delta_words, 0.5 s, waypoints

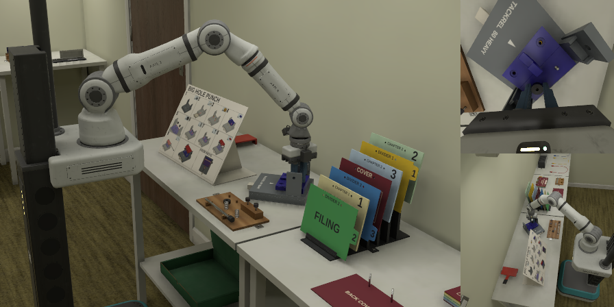R 228 781 1898, 0 100 0, 86 0 51, 23. Base. Camera 850, 0 34 94, 100 0 0

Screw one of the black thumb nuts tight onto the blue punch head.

R up 1 cw 62 close 6 B500500500
